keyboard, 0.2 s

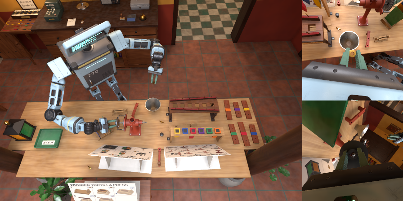R -350 1286 571, 82 42 38, -1 -65 76, 30. L -37 1162 875, -18 82 -55, -95 0 31, 19. Base. Camera 1454, -4 86 51, 100 5 0

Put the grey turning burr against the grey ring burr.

R> d5 x30 L> x19
